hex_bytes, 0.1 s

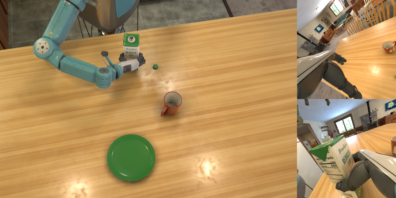R -20 1148 835, 3 47 88, 100 1 -3, 61, tips 14 9 124, 20 85 125, 3 86 125. L 188 850 958, 0 100 0, -85 0 53, 96, tips 15 12 123, 21 -106 124, 4 -106 125. Camera 1246, 4 88 47, 100 -5 0

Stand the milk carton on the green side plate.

8758047BC800800800840800800800800800800800800800800800800800800800000800800800800800800800800800
